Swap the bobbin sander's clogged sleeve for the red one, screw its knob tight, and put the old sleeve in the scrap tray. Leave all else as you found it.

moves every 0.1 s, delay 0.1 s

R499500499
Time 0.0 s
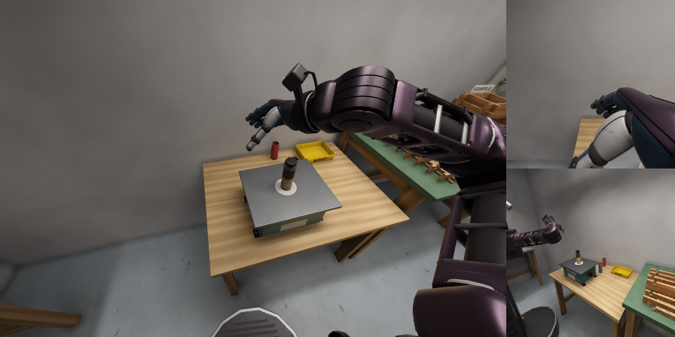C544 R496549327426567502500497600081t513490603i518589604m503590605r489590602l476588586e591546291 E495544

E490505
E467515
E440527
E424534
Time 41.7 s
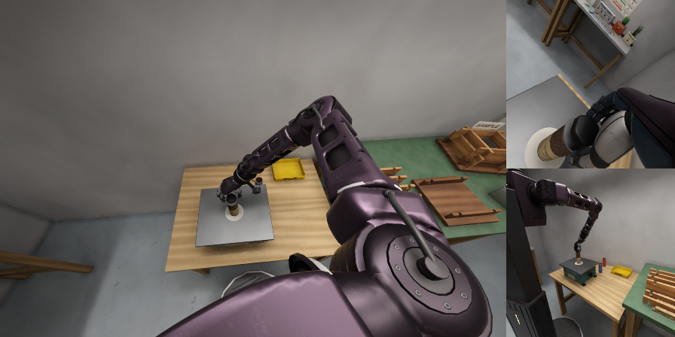C553 R474657328500600499400500497051t513508605i517571606m503570606r490571602l477573592e536559328 E475553

R500499498501558500500e505507499
R503501498500557499500e516528495
R503500497500557499500e517542491
R502500498500558499500
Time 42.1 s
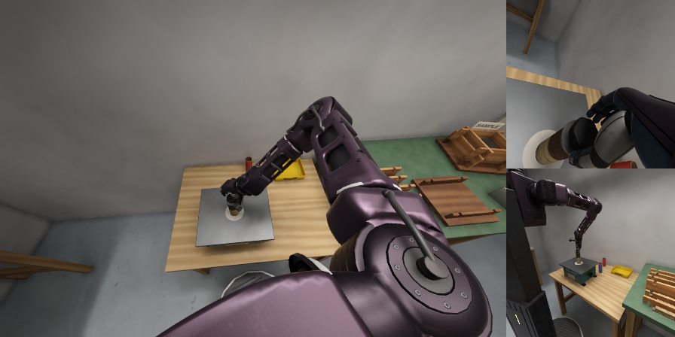C553 R475656329499600500428500570051t513508605i517571606m503570606r490571602l477573592e540567327 E475553

R500500498500558499500
R497499497500557500500e466520496
R496500496500557500500e435489502
R497499498501557499500e418466502
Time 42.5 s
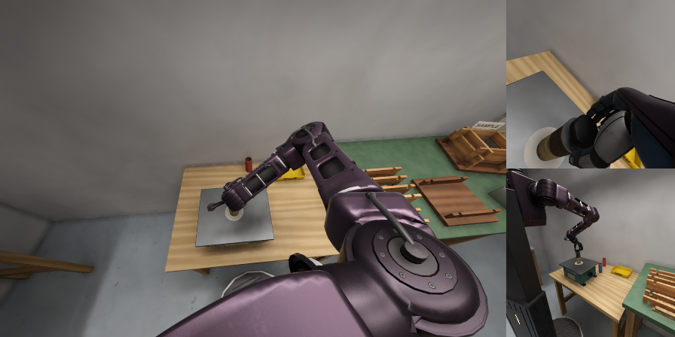C553 R475657327499600498499502600051t513508605i517571606m503570606r490571602l477573592e527575326 E475553

R498497501502557498500e425467495
R498497501501555499500e445481490
R498498499501536500500
R499499498500515500500
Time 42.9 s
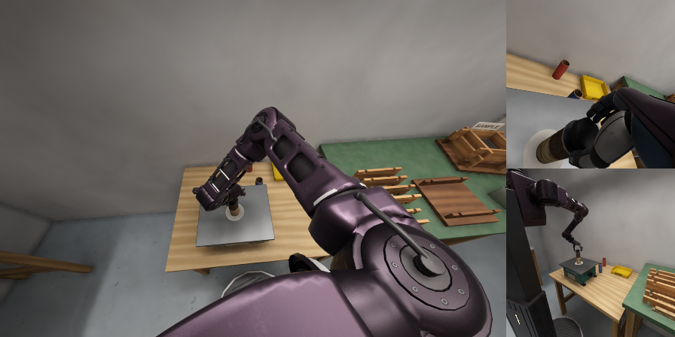C553 R476656329500600500563500577051t513508605i517571606m503570606r490571602l477573592e507566324 E475553

hold
hold
hold
R498499499500500500500
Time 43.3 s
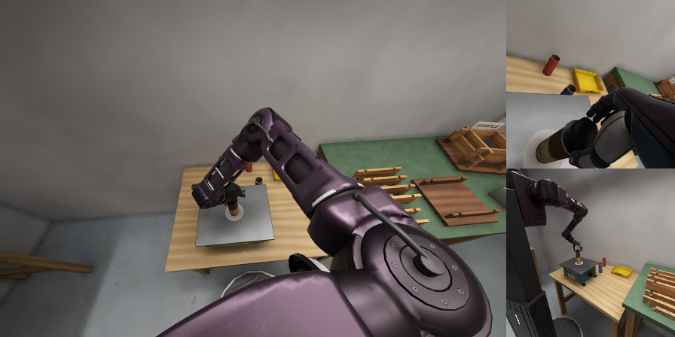C553 R475657328500600500565500576051t513508605i517571606m503570606r490571602l477573592e505566323 E475553

Rt500506500i500498500m500495500r500494500l500495500
Rt500511500i500492500r500490500l500490500
R500500499500499500500t500506500m500494500r500495500
Rt500499499i500495499m500494499r500495500l500497500e498496500
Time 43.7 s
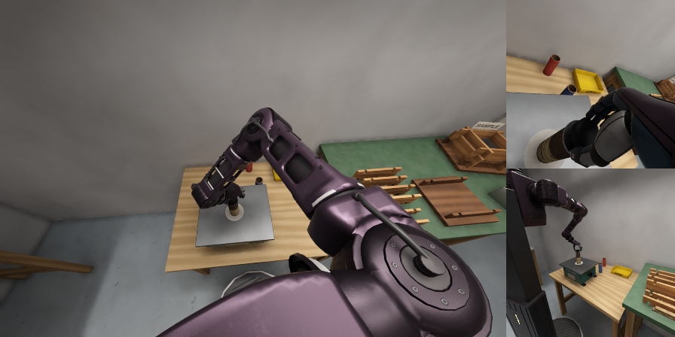C553 R475656328500600500565500576040t513513605i517565606m503566606r490563602l477564592e506566323 E475553

R500500499500498500500t500503499i500496499m500499499r500495500l500496500
R500500499500496500500t501518497i500490498m500497499
R500499499500491500500t502531492i500484496m500494498
R500499499501481500500t503536487i500480494m500491497
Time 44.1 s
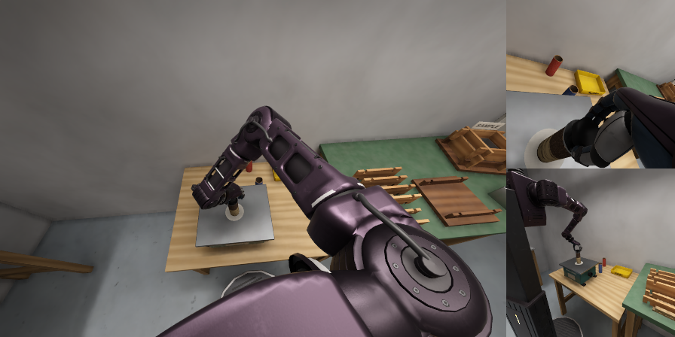C553 R475656328500600499560501580036t513515604i518563605m503562605r490559602l476560592e505565323 E475553

R500499500500469500500i499479494e512495505
R501500500500456500500t503535487i499477493m501490497r500498500l500498500e527501508
R501500500500445500500t503533489i499478494m501490498e539502510
R501500500500440500500t502529491i500481495m501492498e553504510
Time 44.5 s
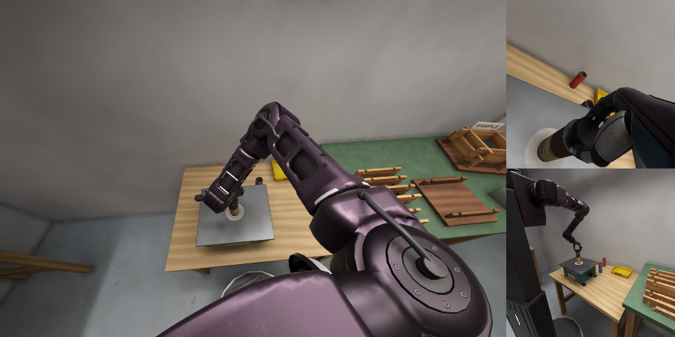C553 R475656328500600500499500600034t513516604i517563605m503562605r490557602l476558592e514564326 E475553

R500500500500439500500t501524494i500484497m500493499e562506507
R500500500500439501500t501519496i500487498m500495499e566508502
R500500500500439501500t500515497i499489498m500496499e560505498
R500500500501438501500t500512498i499491498m500497499
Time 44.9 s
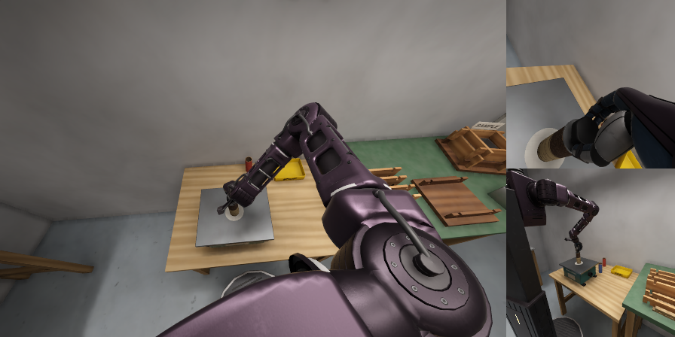C553 R475657328501600499426501567035t514515605i518563606m503562605r490557602l476558592e537566328 E475553

R500500500501438501500t499510498i500492498
R500499499500438501500t499514497i500488498
R500499499500438500500t499521495i500485497m501495499
R500499500500439500500t500528492i499481495m501492498
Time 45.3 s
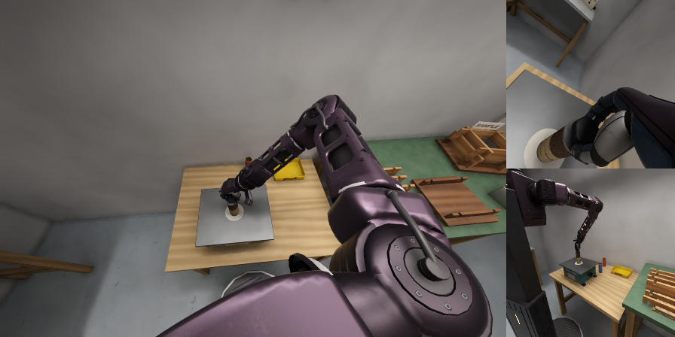C553 R475657328500600500400500501035t513515604i518563606m503562605r490557602l476558592e538560328 E475553

R499499499500438500500t501529491i499480495e477506501
R499499499500438500500m500491498r500499500l501499500e482519498
R500499499500438500500t501528492i499481495m500492498e480529496
R500500500500439499500t501525493i500484496m500493498e473529493
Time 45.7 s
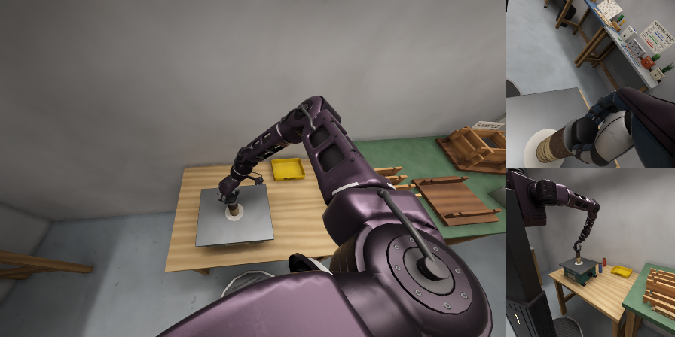C553 R475656328499600500432499427034t513516604i517563606m503562605r490556602l477558592e530565328 E475553

R500500500501438499500t500520495i500485497m501493498
R500500500501439499500t500517496i500487497m501494498
R500500499500438500500t500514497i499488498
R500500499500438500500t500513498i499489498m501495499
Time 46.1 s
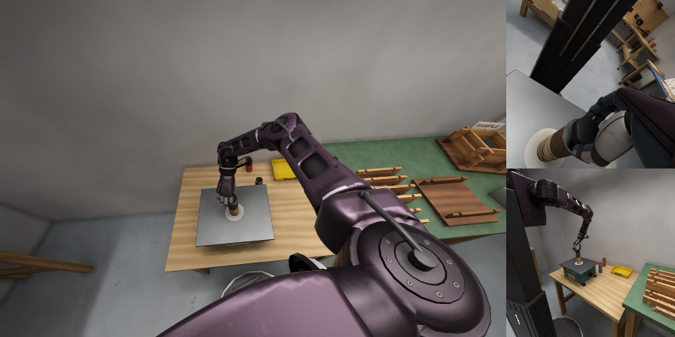C553 R475656328500600500509500400035t512516604i518564606m503563605r490556602l477557592e514572325 E475553

R500500499501439500500i499487498e455495488
R500499500501438499500t501517496i500486497m500494498e458486487
R500499500501439499500t502520495i500485497m500493498
R500500500500439499500
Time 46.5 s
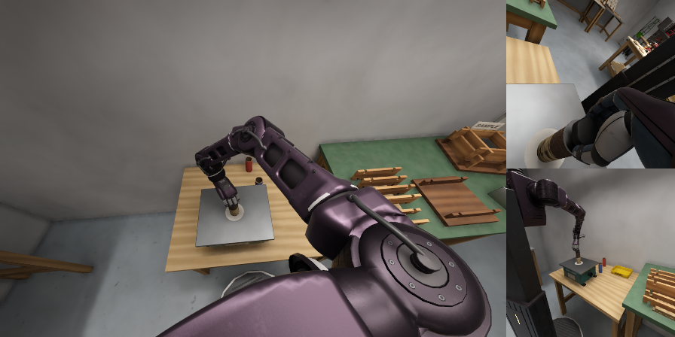C553 R476656328500600500580500440035t512515604i518563606m503563605r490556602l477557592e499568320 E475553

R500500500500439500500
R501500500500439500500
R501499499501439500500e494482500
R500499500501440500500e504487504
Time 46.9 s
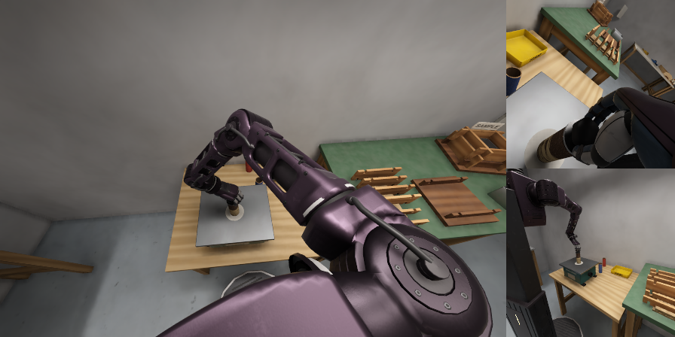C553 R476656328500600500598500519035t512514604i518562606m503562605r490556602l477557592e494561319 E475553

R500500500500440500500e511494507
R500500500500440500500e522498511
R500500499500439500500e529502513
R500500499500440501500e542506516
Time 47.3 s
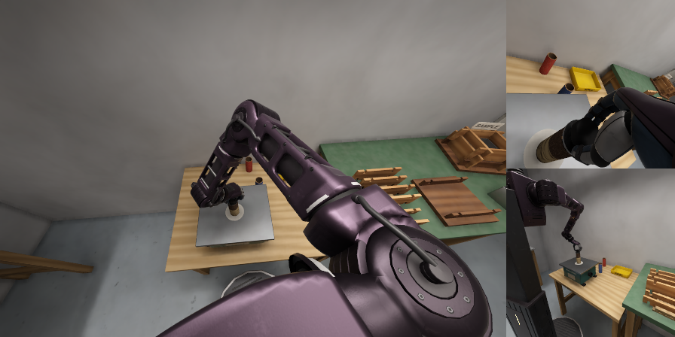C553 R475656328501600500543500590035t513514604i518562606m503561605r490556602l477557592e501560323 E475553

R500500500500439501500e547507515
R500500499500440501500e554505514
R500500499500443500500t501520496i499487497m501496499e555505510
R501500499501463500500
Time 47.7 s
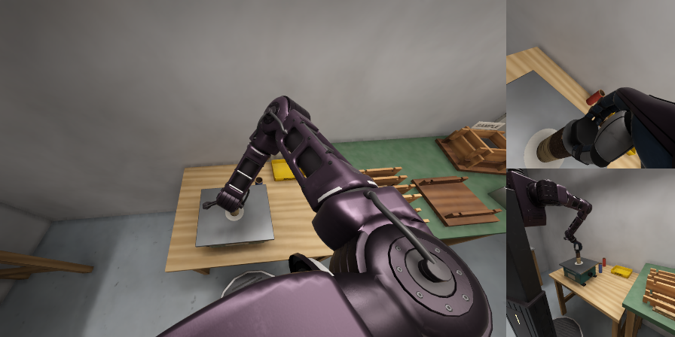C553 R475656328501600499474501596035t513515604i518562606m503562605r490556602l477557592e520562328 E475553

R501500499501484501500
R500500499
Rt499518496m500495499
hold
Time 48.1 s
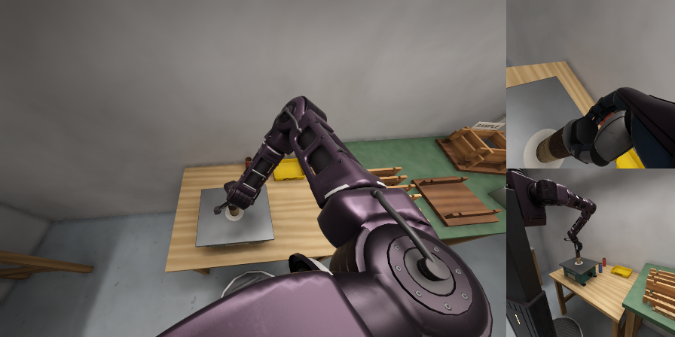C553 R475656328500600500460500592035t514515605i517563606m504562605r490556602l477557592e525562328 E475553

Rt499509499i500493499m500497500e505503500
Rt501500500i500500501m501500500
R500500500500502500500t500498500i500502500m500502500r500502500l500502500e507505500
R499500499500503500500t500496500i500504500m500504500r500505500l500505500e507509499
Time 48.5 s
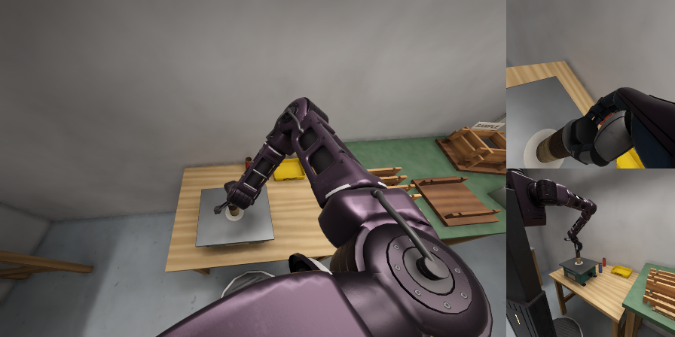C553 R475656328500600500461500592038t514513605i518565606m504563605r490556602l477558592e526563328 E475553

R499500499500509500500t499493500i500508499m500509500r500514500l500515500e506513498
R499500499500518500500i500506499m500506500r500511500l500512500
R499500499500532500500t499497500r500509500
R499500499500545500500l500503499e473511495
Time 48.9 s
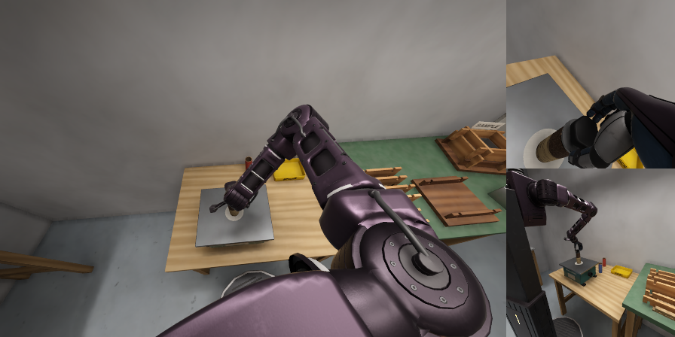C553 R475656328499600500484500599051t513507605i518571605m504570605r490569602l477571592e525569327 E475553

R499500498500553499500t499501500i500499500e453495494
R498499498500558499500e442485491
R498498499501559499500e448485489
R499498500501558499500e463491489
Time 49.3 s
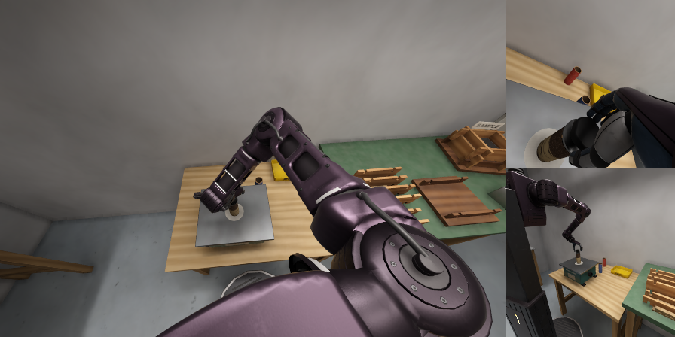C553 R475656328500600500556500583050t513508605i518570605m504570605r490571602l477573591e508566324 E475553

R500499500500558499500e470497489
R500499499500558500500e479500491
R500499499500558500500e486502493
R500499499500557500500e491504495
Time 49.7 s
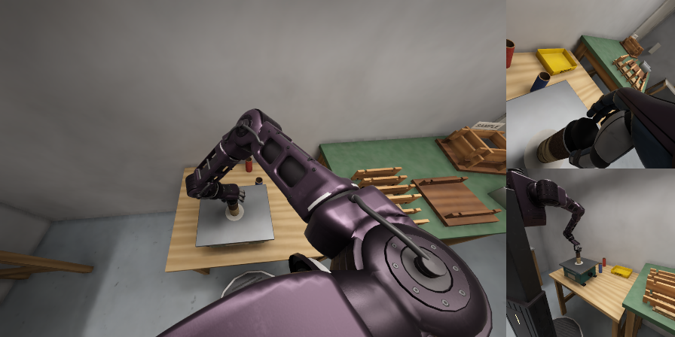C553 R476656328500600500598500518050t513508605i518570605m504570605r490571602l477573591e499565320 E475553

R499499499500558500500e494505496
R499499499500557500500e501507499
R499500499500558500500
R500500499500557500500e517509506
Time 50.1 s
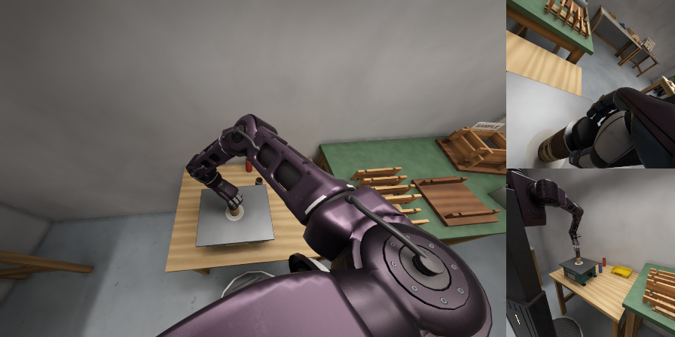C553 R475656328500600500582500443050t513508605i518570605m504570605r490571602l477573591e499568320 E475553

R501500499500558500500
R500499499500557500500
R500499498499557501500e543504513
R500499498500557501500
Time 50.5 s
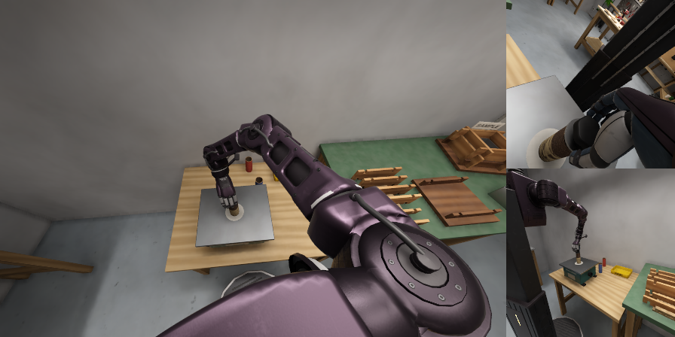C553 R475656328501600500517500402050t513508605i518570605m504570605r490571602l477573591e510570324 E475553

R501500498500558501500e555500511
R500499498500557501500
R500499498500557501500
R499498498500558501500
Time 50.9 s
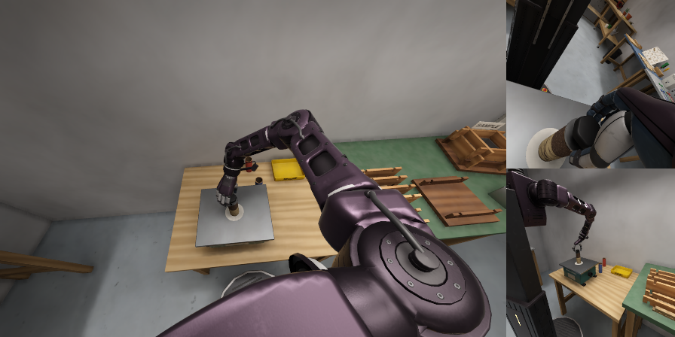C553 R475656328501600500442500419050t513508605i518570605m504570605r490571602l477573591e530568327 E475553

R500499498500557500500
R499499498500557501500
R498499497500555501500
R498498497500551501500e493479503
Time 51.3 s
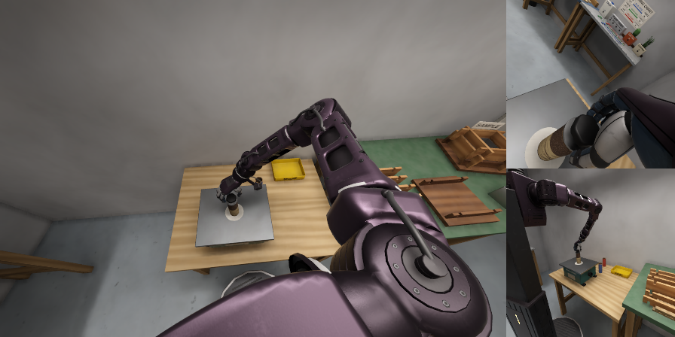C553 R475656328500600499402500483050t513508605i518570605m504570605r490571602l477573591e538561328 E475553

R499498498501549501500
R501500499501551500500e504506499
R500500499501554500500e515525496
R501500498500556499500e521543491
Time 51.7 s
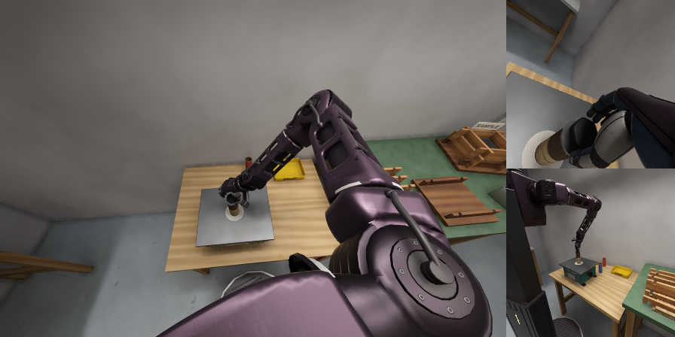C553 R475656329499600500414499551050t513508605i518570605m504570605r490571602l477573591e539562328 E475553

R501500498500556499500e512551487
R501500498500557499500
R499500498500557500500e471526494
R497500497500554500500e441489505
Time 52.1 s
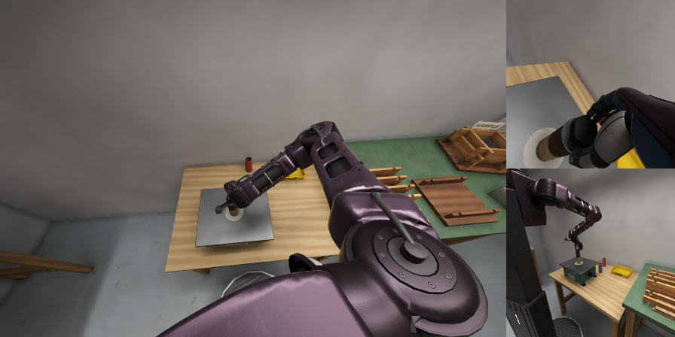C553 R475657328500600499476501597050t513508605i518570605m504570605r490571602l477573591e536578324 E475553

R496499499501551500500e422466506
R497498502502553499500e424462500
R498498501501555499500e439475492
R499498499500542499500e463487492
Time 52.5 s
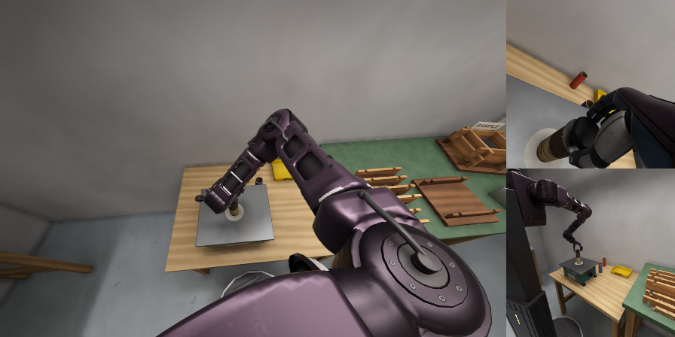C553 R476656328500600500545500589050t513508605i518570605m504570605r490571602l477573591e511567325 E475553

R499498499500522500500
hold
hold
hold
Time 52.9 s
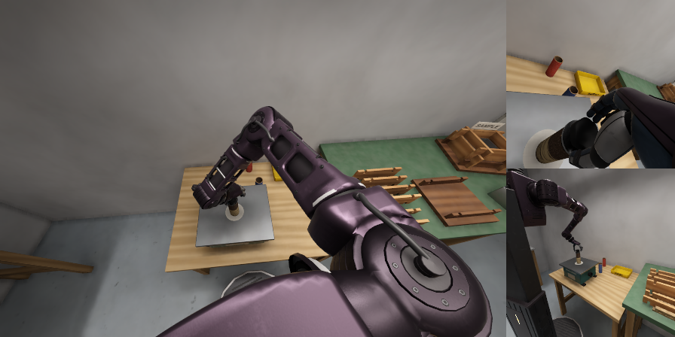C553 R476656328500600500562500579050t513508605i518570605m504570605r490571602l477573591e506565324 E475553

hold
hold
R498500498
R498500498
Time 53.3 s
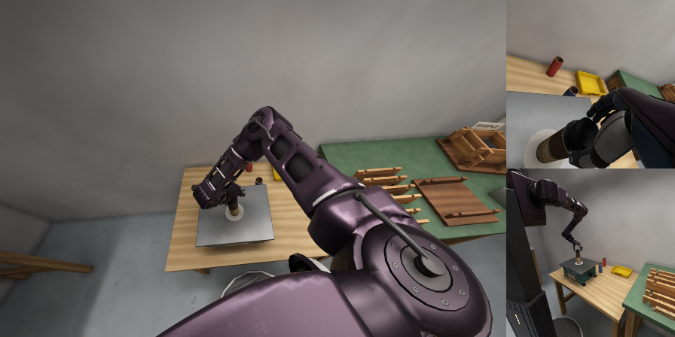C553 R475656328500600500562500579050t513508605i518570605m504570605r490571602l477573591e506566324 E475553

hold
hold
Rt500502500i500497500m500497500r500498500l500497500
R499499499500499500500t500511500i500488500m500488500r500488500l500488500
Rt500511500
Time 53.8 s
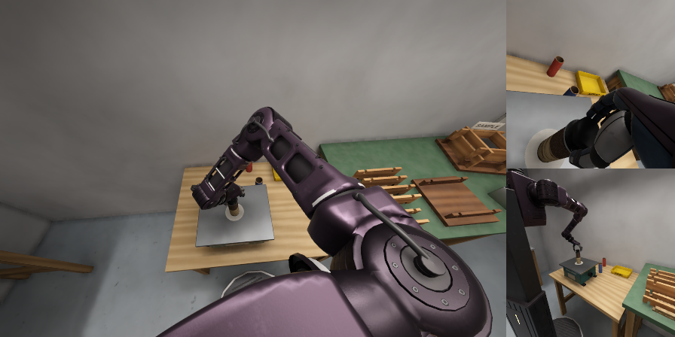C553 R475656328500600500561500579043t513511605i518566605m504566606r489567602l477568592e506566323 E475553

R500500499500498500500t500504500i500498500m500499500r500494500l500494500
R499500498500496500500t501514497i500494499m500498498r500499500
R499500498501491500500t502528491i499487496m500494497
R500500498501481500500t503535487i499482495m500491497
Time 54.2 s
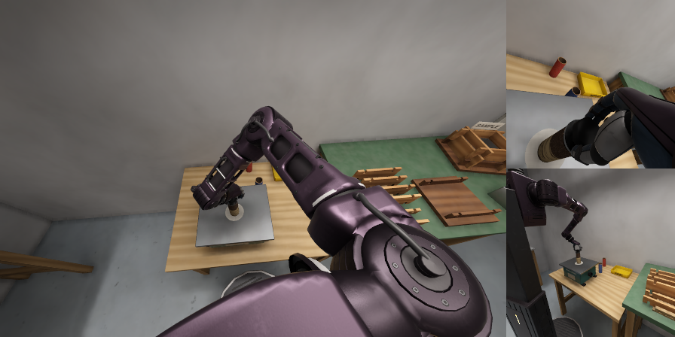C553 R475656328500600500556500583036t513516604i518564605m504564605r489560602l477562592e506565324 E475553

R500499499500469500500t502532488i500481495m500490497e512495505
R500499500500457500500t502534487i500477494m500487496r500496500l500496500
R501500500500447500500m501486496e537498510
R500500500500442500500e555506510
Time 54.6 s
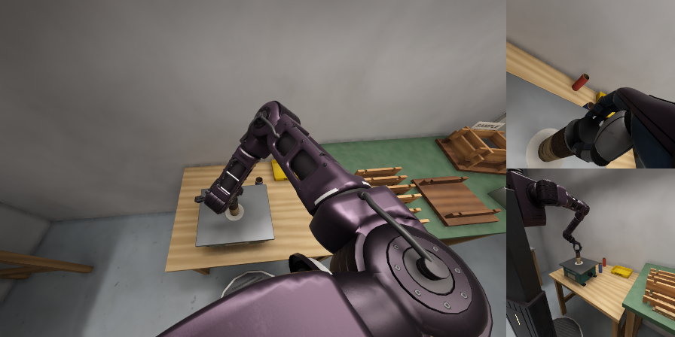C553 R475656328500600500506500600034t513517604i518563605m503563605r489558602l477559592e513563327 E475553

R500500500500441500500t502533487i499478494m501488497e567511507
R500499500500441501500t502532488i499479495e562504503
R499499501501441501500t502531489i499480495
R499498501501440501500t502530490i499481495m500489497
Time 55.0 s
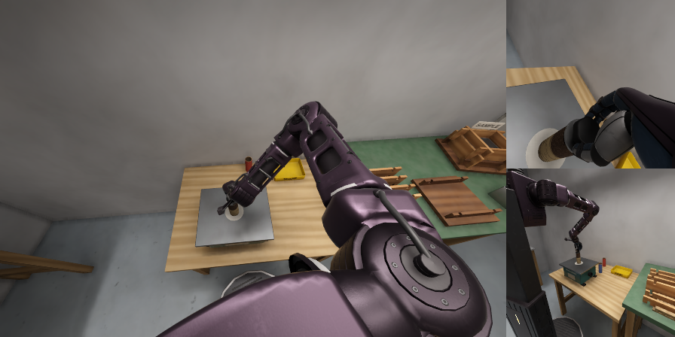C553 R474656328500600500432500574034t513516604i518563605m503563605r489556602l477558592e535564328 E475553

R499497501500440500500t501528491i499483496
R499497501500440500500t501525493i500485497m501491498
R498496501500440500500t500522494i500486497m501492498
R498495500500440500500t500521494i500487497m501493498
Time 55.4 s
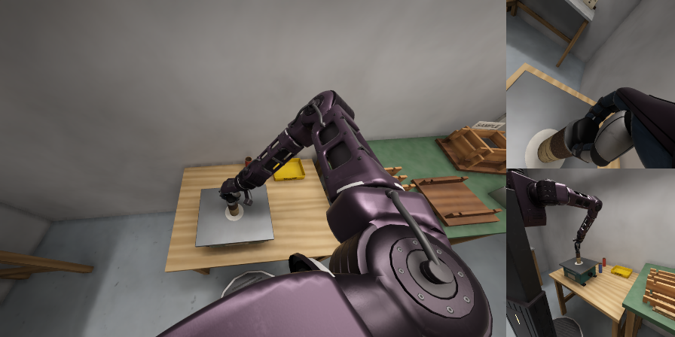C553 R475656327500600500400500501035t513516605i518563606m503563605r489556602l477558592e537559328 E475553

R498494500500444500500t499521495e489506500
R499495500500464500500t500523494
R501499500500485500500t502527492i499484496m500490497
Rt504530491i499483496
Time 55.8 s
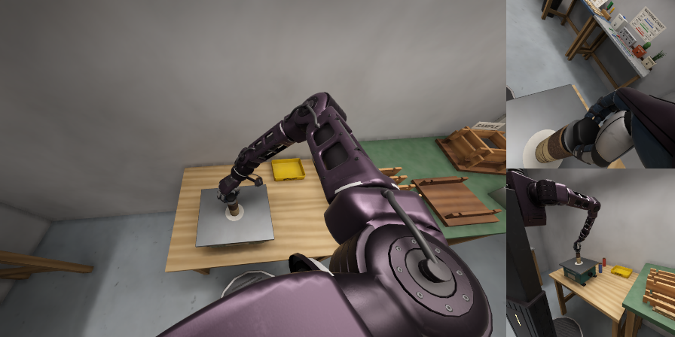C553 R475655328500600500413500450035t510516604i518563605m503563605r489556602l477558592e535561328 E475553

R500499499500500500500t505532489i499480495m501487497r500498500l500498500
Rt505533489
R499496499500512500500t505532489
R499492499500532500500t505531490i498481495
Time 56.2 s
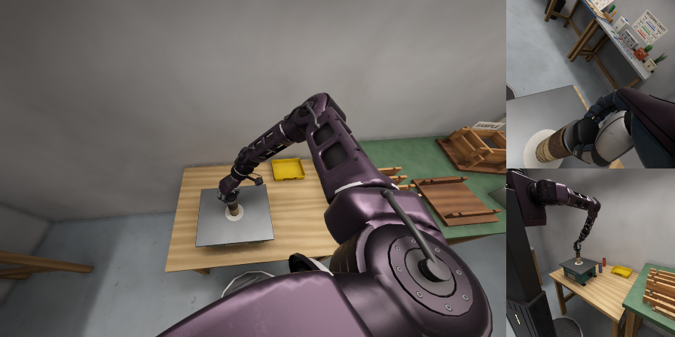C553 R475654328500600500411500454034t511516604i519562606m504563606r490555602l477557592e535560328 E475553

R500489498500549500500t504529491i498482495m500488496
R500490498500557500500t504526493i499484496m500489497
R508494491500549500500t503524493i499485496m500490497e512496499
R523497480500535500500t503523494e533510495
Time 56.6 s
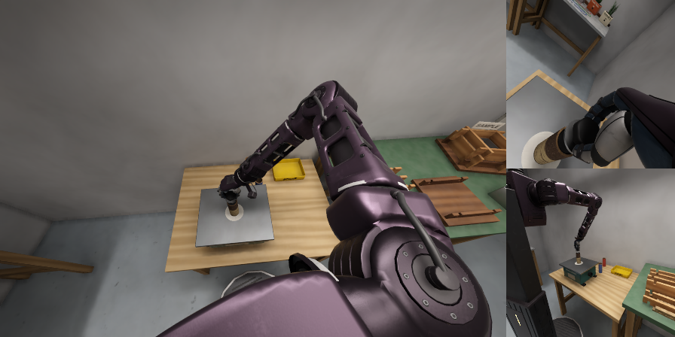C553 R475651327499600500402500520035t512516605i518563606m504563606r490555602l477556592e538554329 E475553

R536499471500523500500t503522495i499486497e552522489
R542499467500518500500t503523494e563529481
R541504467500517500500e561534475
R538512468500517499500t502524494e553540469
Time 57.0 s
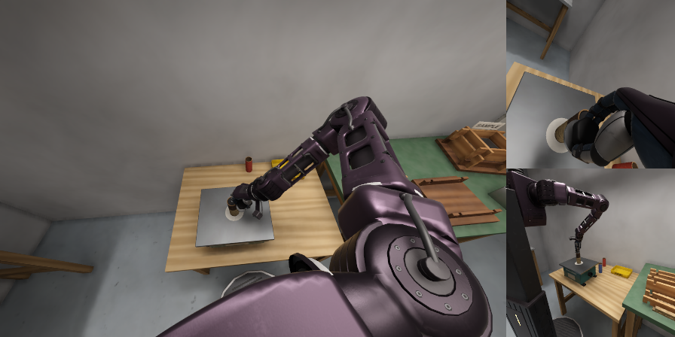C553 R490651315499600499412500548035t513515605i518563606m503563606r490555602l477556592e560564322 E475553

R530526474501515499500t502526493i499484496e538543470
R519538484501511500500t502527492
R509548492500506500500
R502551497500504500500i499483496
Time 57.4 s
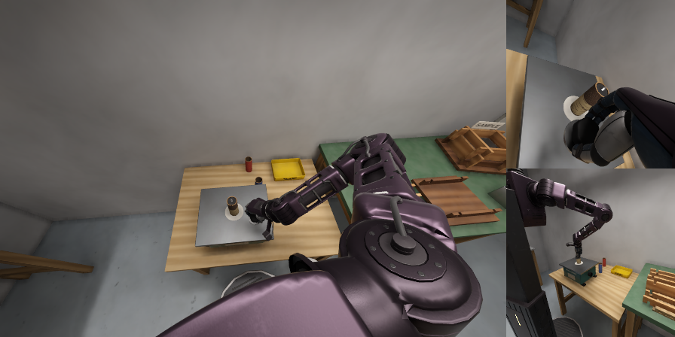C553 R499664309500600500421500561035t513516605i518563606m503563606r490555602l477556592e568580313 E475553

R500550499500504500500
R499545499e485528491
R499536499500502500500e487522493
R499524499e490515495
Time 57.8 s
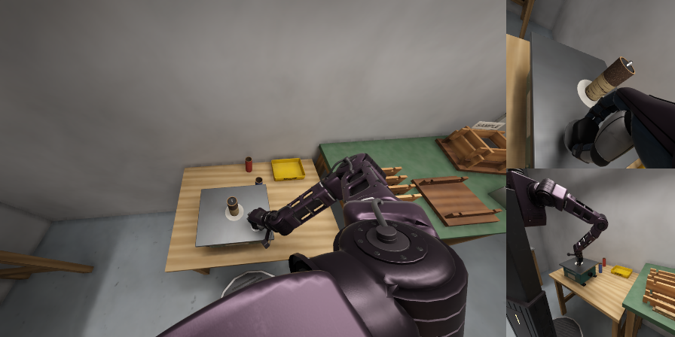C553 R500683308500600500423500564035t513516605i517563606m503563606r490555602l477556592e563592310 E475553

R499513499
R500505499
R499501499
hold
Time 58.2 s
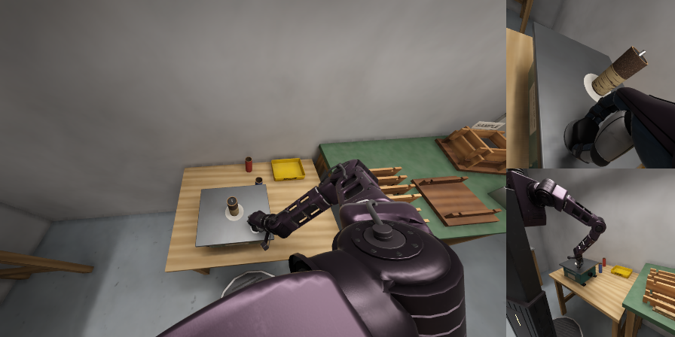C553 R500686308500600500424500565035t513516605i517563606m503563606r490555602l477556592e562594309 E475553

hold
Rt500514498i500491499m500495499
R499500500500501500500t501500500i500499500m500499500
Rt500498500i500502500m500502500r500502500l500502500
Rt500497500i500504500m500504500r500505500l500505500
Rt500491499i500510499m500511499r500512500l500515500
R499497499500501500500t500483499i500515499m500515499r500519501l499519499
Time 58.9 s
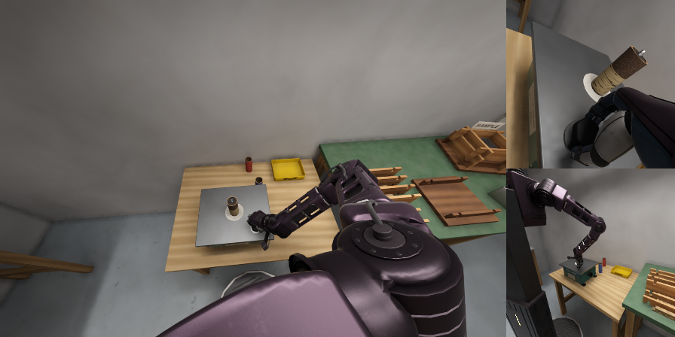C553 R500686308500600500424500565042t513512605i517566606m503566606r489558602l477560592e562594309 E475553

R499484500499503502500t500488500i500511500l500515499
R499469501497505505500t500494500m500505500r500512500l501507499
R497462505496507507500t500501500r500506499l501503499
R495463509495508508500t500501500l500502499e515478504
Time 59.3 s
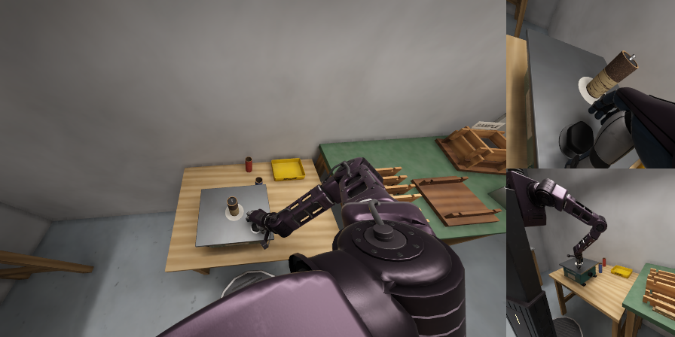C553 R500679308496600497427499569068t513499604i518579606m503579605r489577603l477578591e567589309 E475553

R492470513494510509500
R490476516493512510500
R488480518492513511500
R488481520493513512500
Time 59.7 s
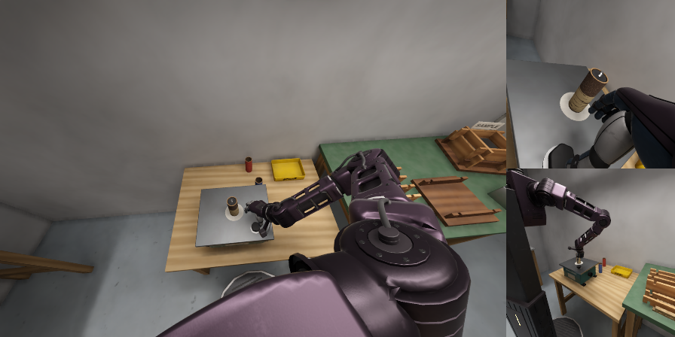C553 R496668314482598491439496579067t513500604i517579606m503578605r489579602l477578591e571584310 E475553

R486482522493514512500
R487483521492514512500
R486483521492513512500
R486484521493513511500
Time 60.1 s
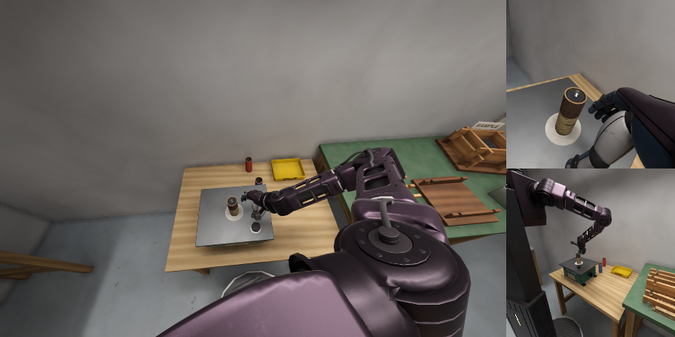C553 R491660322464592485455497589067t513500604i517579606m503578605r489579602l477577591e572582310 E475553

R485488519493513511500e496502502
R484495515494512510500e493506502
R481508507496508507500
R480519501
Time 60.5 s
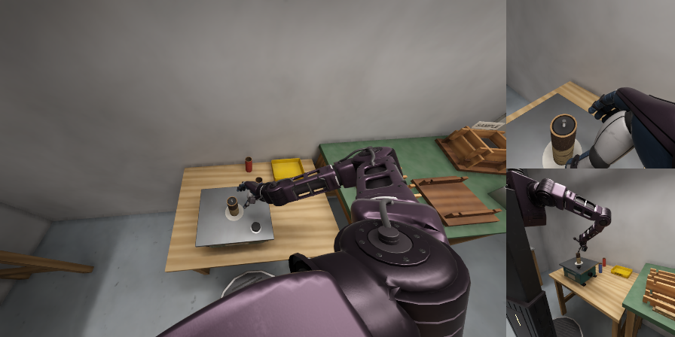C553 R484656329449585485471500596067t513500604i517579606m503578605r489579602l477577591e569585310 E475553

R480525496
R483523496
R486521495
R489516496
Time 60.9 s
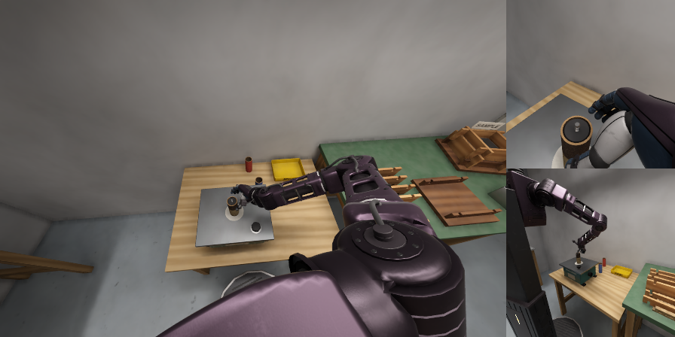C553 R477665329448584485472500596067t513500604i517579606m503578605r489579602l477577591e562593309 E475553

R494510497
hold
hold
hold
